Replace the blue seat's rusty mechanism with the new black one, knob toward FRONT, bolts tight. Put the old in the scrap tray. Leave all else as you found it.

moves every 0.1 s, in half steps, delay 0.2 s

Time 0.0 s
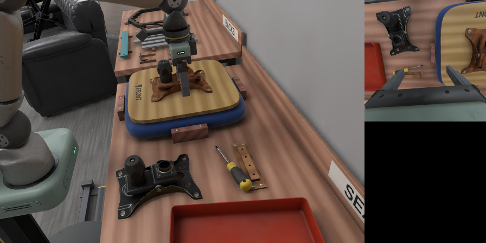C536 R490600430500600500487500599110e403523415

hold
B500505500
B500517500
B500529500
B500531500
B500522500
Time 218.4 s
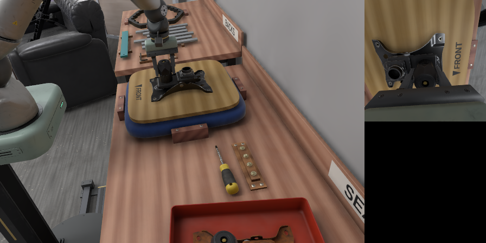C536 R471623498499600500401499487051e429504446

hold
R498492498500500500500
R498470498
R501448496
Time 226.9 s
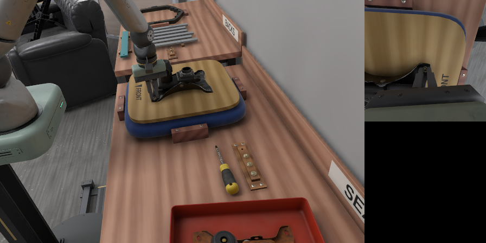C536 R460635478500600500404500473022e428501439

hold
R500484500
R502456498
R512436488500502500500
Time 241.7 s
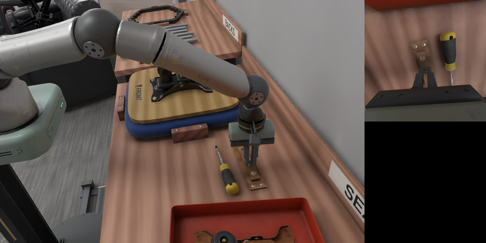C536 R532646400500600500400500500009e452545398

R487428548500484500500
R483446575500480500500
R479470592500480500500
R478484600500480500500
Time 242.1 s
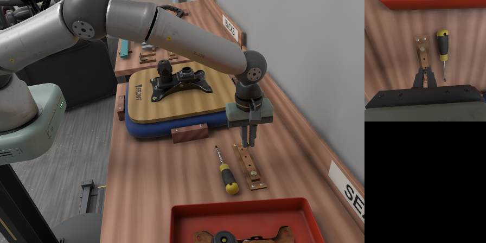C536 R530633407500600500401500490009e449533401

R478488598500480502500
R478492598500480502500
R479492602500482500500
R477490602500482500500
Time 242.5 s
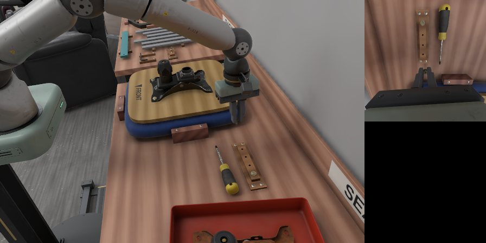C536 R525629432500600500404500473009e448528411

R476490600500480500500
R478490598500480500500
R478490598500480500500e500498540
R478492600500480500500
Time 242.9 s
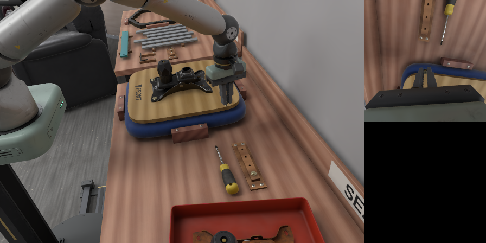C536 R520627451500600500408500461009e448525421

R478492600500482500500
R476490600500482500500
R476490599502480500500
R478492598502480500500
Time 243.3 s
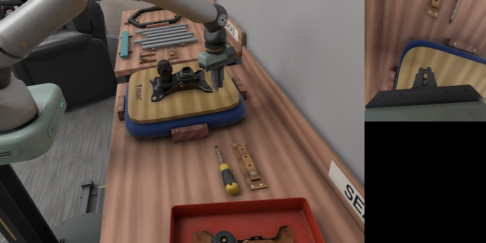C536 R516625474500600500415500447009e448525432

R478492600500480500500
R478490600500482500500
R478492600500482500500
R478494596500482500500
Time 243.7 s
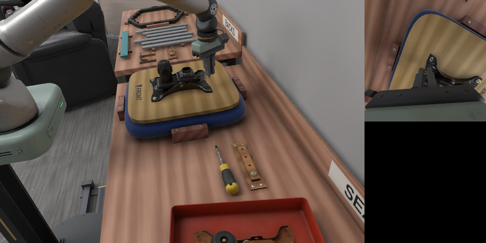C536 R511623496500600500424500435009e447528444

R479500590500482500500
R486516569500484498500
R491536546500488500500
R495542523502494500500
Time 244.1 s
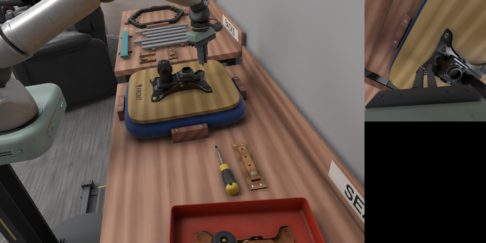C536 R506623516500600500434500425009e446535457

R499536508
R500520500
hold
hold
